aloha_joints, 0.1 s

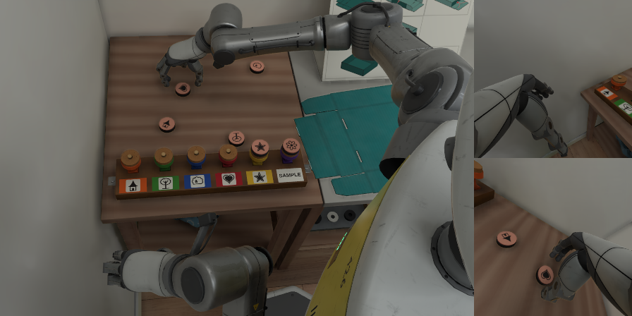R joints 25 61 -43 89 61 -38 4, 646 -437 810, 0 0 -100, 91 40 0, 67, tips 12 9 134, 26 93 136, 7 92 135, -11 43 71. L joints 2 7 -56 134 -34 -105 80, 410 46 926, 19 -29 -94, -86 -51 -2, 104, tips 9 10 133, 25 -112 135, 6 -113 135, -11 -113 131. Torso joints 792. Base. Camera 202 209 1718, 19 -48 -86, -88 -47 7
[0.028, 0.124, -0.985, 2.332, -0.587, -1.827, 1.391, 1.00, 0.009, 0.010, 0.133, 0.025, -0.112, 0.135, 0.006, -0.113, 0.135, -0.011, -0.113, 0.131, 0.445, 1.061, -0.758, 1.559, 1.070, -0.657, 0.078, 0.65, 0.012, 0.009, 0.134, 0.026, 0.093, 0.136, 0.007, 0.092, 0.135, -0.011, 0.043, 0.071, 0.792, 0.000, 0.000, 0.000]

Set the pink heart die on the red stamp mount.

[0.028, 0.124, -0.985, 2.332, -0.586, -1.827, 1.390, 1.00, 0.009, 0.010, 0.133, 0.025, -0.112, 0.135, 0.006, -0.113, 0.135, -0.011, -0.113, 0.131, 0.440, 1.050, -0.762, 1.546, 1.063, -0.647, 0.071, 0.63, 0.012, 0.009, 0.134, 0.026, 0.090, 0.136, 0.007, 0.089, 0.135, -0.011, 0.043, 0.071, 0.792, 0.000, 0.000, 0.000]
